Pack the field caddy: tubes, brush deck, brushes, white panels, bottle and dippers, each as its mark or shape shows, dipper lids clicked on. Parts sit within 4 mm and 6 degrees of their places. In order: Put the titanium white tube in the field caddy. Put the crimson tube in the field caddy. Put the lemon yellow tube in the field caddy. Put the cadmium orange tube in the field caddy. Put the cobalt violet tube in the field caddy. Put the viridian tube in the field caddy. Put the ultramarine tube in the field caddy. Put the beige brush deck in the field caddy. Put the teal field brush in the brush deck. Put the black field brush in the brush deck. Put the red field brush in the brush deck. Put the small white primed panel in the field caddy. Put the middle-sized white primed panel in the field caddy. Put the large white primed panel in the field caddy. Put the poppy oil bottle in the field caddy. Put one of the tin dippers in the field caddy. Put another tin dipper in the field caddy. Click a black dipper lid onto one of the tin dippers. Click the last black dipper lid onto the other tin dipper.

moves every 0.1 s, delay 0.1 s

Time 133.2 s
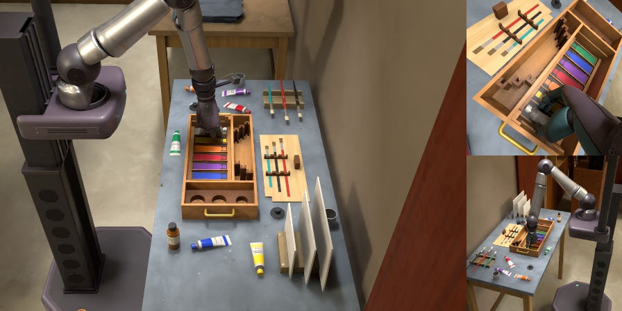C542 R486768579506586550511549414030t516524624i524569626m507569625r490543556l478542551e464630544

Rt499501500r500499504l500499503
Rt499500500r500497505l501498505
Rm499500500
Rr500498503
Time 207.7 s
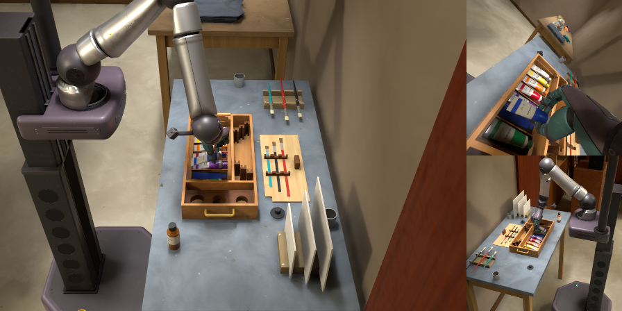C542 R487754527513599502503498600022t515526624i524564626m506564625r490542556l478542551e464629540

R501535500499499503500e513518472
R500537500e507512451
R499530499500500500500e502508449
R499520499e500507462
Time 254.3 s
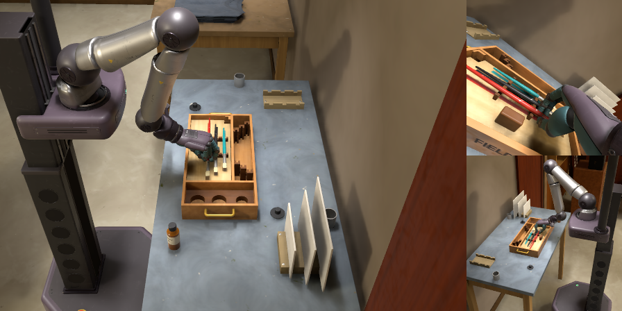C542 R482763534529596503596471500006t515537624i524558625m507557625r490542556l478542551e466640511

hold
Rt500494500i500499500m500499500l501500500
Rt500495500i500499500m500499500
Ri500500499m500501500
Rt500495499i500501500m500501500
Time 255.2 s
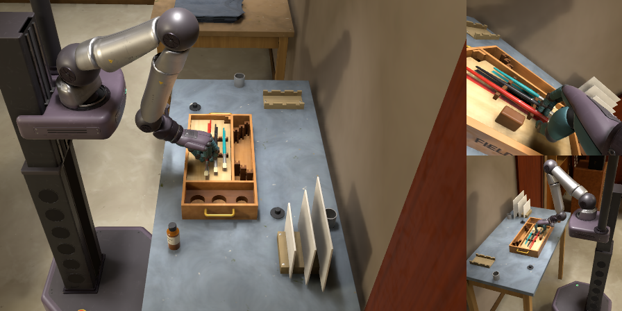C542 R482763534529596503596471500014t515528623i524558625m507558625r490542556l479542551e467640510

hold
R499497499
R499494499
R499490499
R499488500
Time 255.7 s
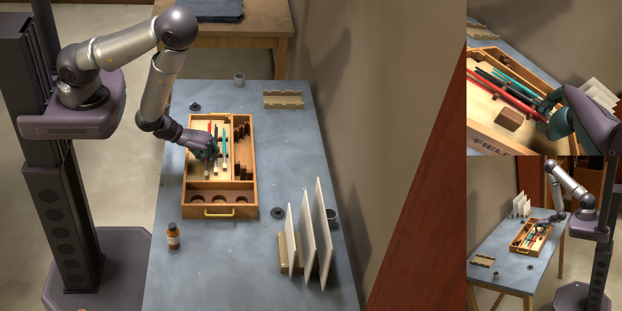C542 R482762533529596503596471500015t514528624i524558625m507558625r490542556l479542551e466639511

R499490500
hold
hold
hold
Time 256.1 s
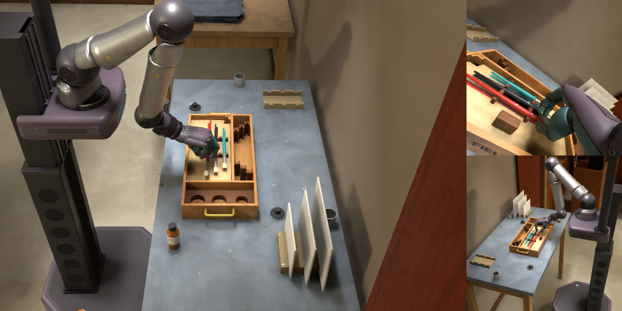C542 R481759534529596503596471500015t514528624i524558625m507558625r490542556l479542551e464635511

hold
R504486494t501504500i500504500m500504500r500498510l501498508
R510474485
R522470467
R532476451t500501500r500500502l500499502
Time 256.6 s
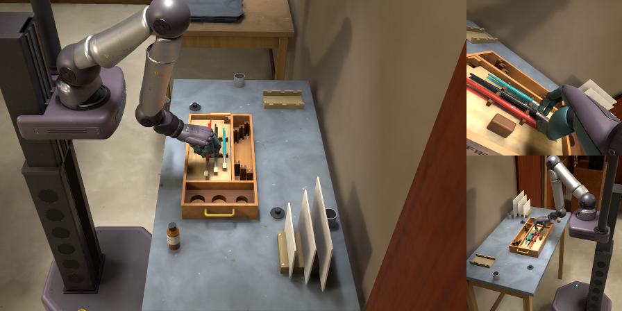C542 R483755532529596503596471500015t515531624i524561625m507561625r490540564l479540557e460630511

R541482439499500500500l500500501
R544484434l500500501
R544484432
R544484432499500500500
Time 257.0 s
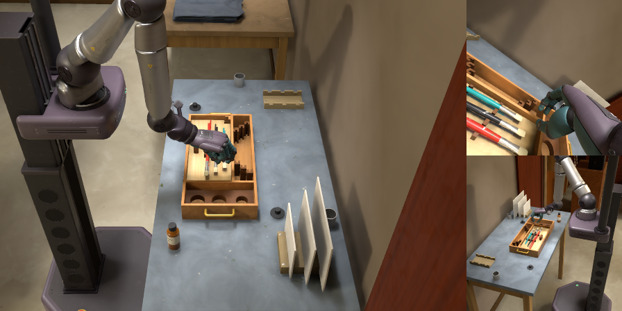C542 R496749515529596503596471501015t515532624i524562625m507562625r490540566l479539559e448620506

R544484433
R544485433499500500500
R544485433
R544485434499500500500
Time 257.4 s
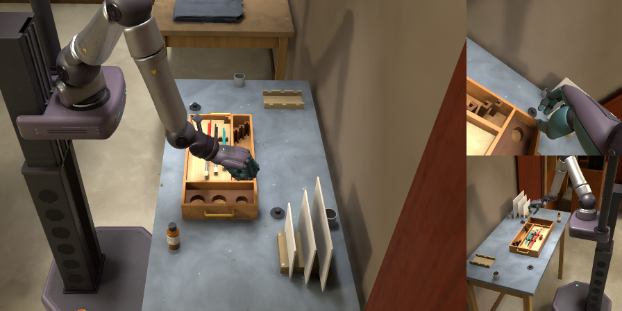C542 R511744492528596502596472501015t515532624i524562625m507562625r490540566l479539559e442620498

R544484433
R544484434499500500500
R544486434
R542490438
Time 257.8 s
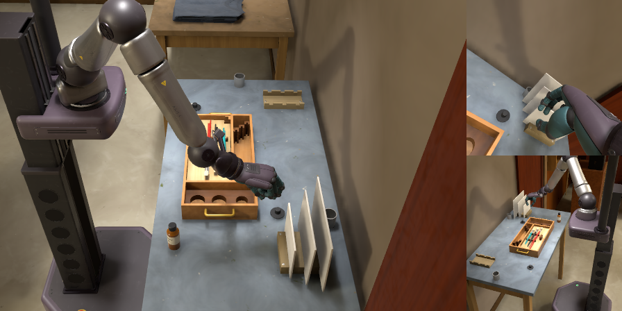C542 R526739470528596502596472502015t515532624i524562625m507562625r490540566l479539559e440625488

R532503453499500500500
R519516472
R508517488
hold
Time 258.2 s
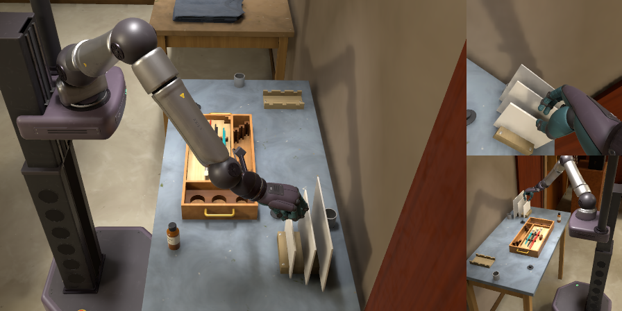C542 R538739453528596501596472502015t515532624i524562625m507562625r490540566l479539559e446635484

R500503499
hold
hold
hold
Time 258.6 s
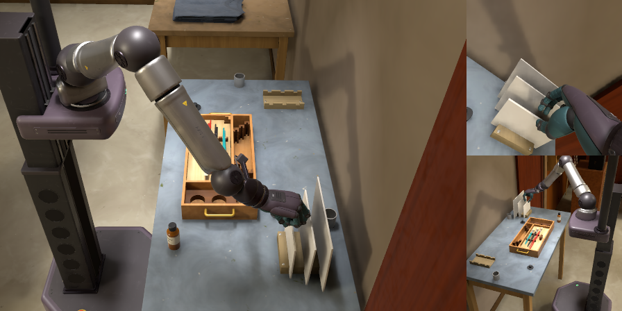C542 R539742451528596501596472502015t515532624i524562625m507562625r490540566l479539559e447638483

hold
hold
hold
R498498502
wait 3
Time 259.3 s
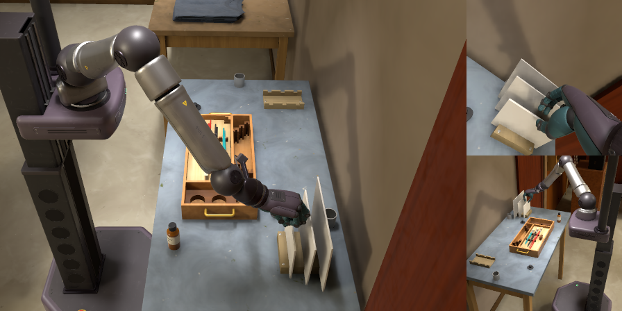C542 R539742452528596501596472502015t515532624i524562625m507562625r490540566l479539559e447637483

R499510502500501500500
R499519503
R498520503
R499514502
hold
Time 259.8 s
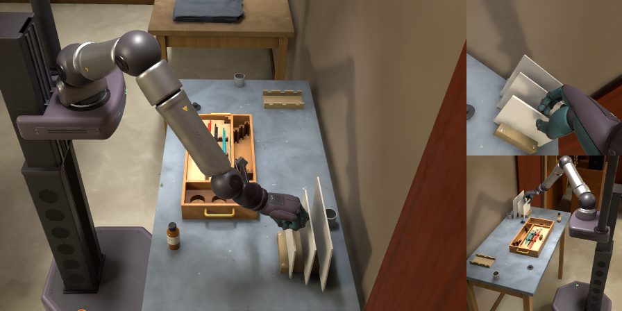C542 R538747452528596501596472501015t515532624i524562625m507562625r490540566l479539559e448640481

hold
hold
hold
Rt500505500i500496500m500496500
hold
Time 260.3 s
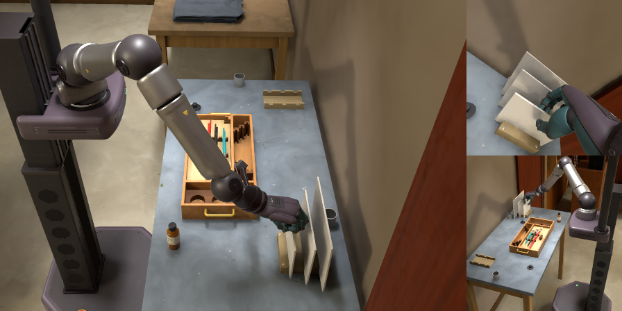C542 R539748452528596501596472501015t515532624i524562625m507562625r490540566l479539559e448641481

Ri500496500
Rt500504500i500496500m500496500
Rt500504500i500496500m500496500
Rt500504500i500496500m500496500
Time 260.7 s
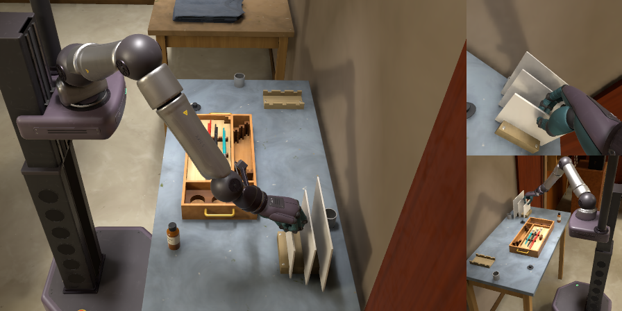C542 R539748452528596501596472501005t515537624i524557625m507557625r490540566l479539559e448641481

Rt500499500m500501500
Rt500505498i499498499m499499499
Rt501510496i498497498m499496498r500500497l500500498
Rt501514495i498495498m499494498
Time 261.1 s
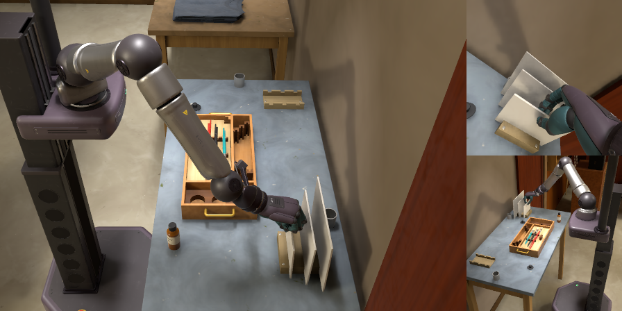C542 R538748452528596501596472501003t515538624i524555625m506556625r490540566l479539559e448641481

Rr500500497l500500497
Ri499494498r500500497
Rm500495497r500500497l501501498
Rr500500497l501501498
Rr500500497l500501498
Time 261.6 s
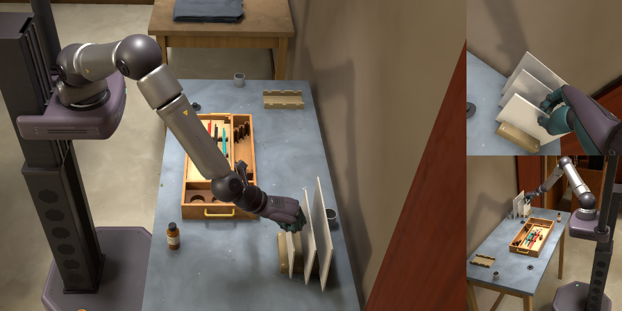C542 R538748452528596501596472501001t515539624i523555625m506555625r490540561l479540556e448641481

hold
Rr500501497l500500498
R499496501
R499491501l500501498e497495501
R498482503499500500500e495488505
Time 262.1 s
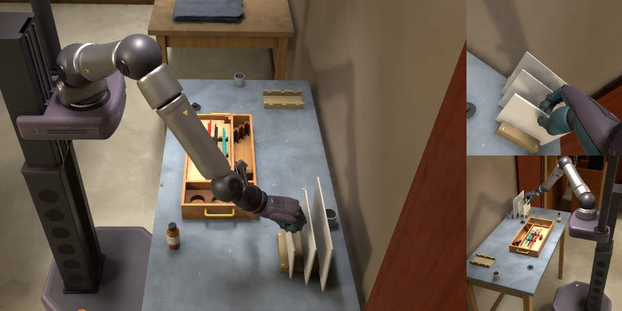C542 R538748452528596501596472501001t515539624i523555625m506555625r490541557l479541553e448641481

R497473506r499501499l500501499e493480510
R494464513499500501500e491471516
R491459523
R487459535500501502500t501511496i499495498r500502499l500500499
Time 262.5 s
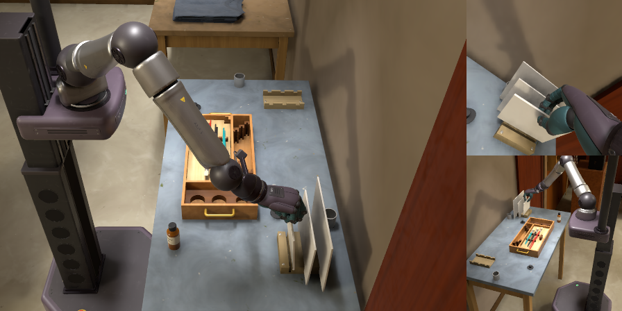C542 R538739455527596500596473501001t515539624i523555625m506555624r490542556l478542552e446635484

R483464548500501502500
R480472559499501503500
R477481567499500503500
R474489572499500504500
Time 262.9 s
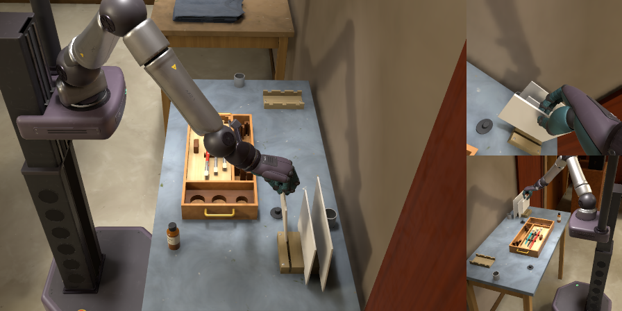C542 R532728470525597499597475500001t515539624i523555625m506555624r490543555l478542551e440622493

R473495575499501504500
R472499576499501504500
R472500577499501504500
R473500576499501504500
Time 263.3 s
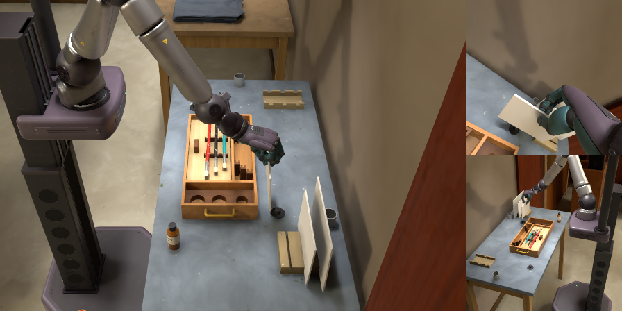C542 R524726495521598498598479500001t515539624i523555625m506555624r490543555l478542551e436611507

R473499575499501504500
R473499575499501504500
R473500575499501504500
R474502572499501504500
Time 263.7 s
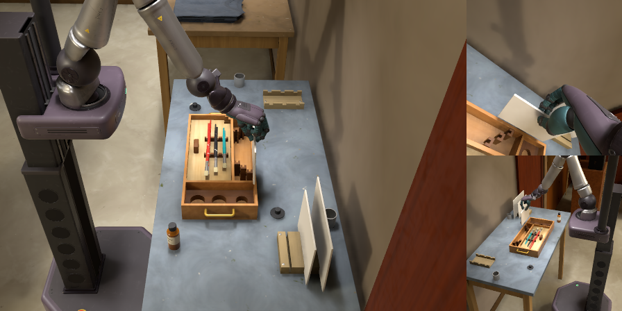C542 R515726520517599496599483499001t515539624i523555625m506555624r490543555l478542551e435605528

R476505568499501504500
R479507559499501503500
R482508549
R486509536499500502500
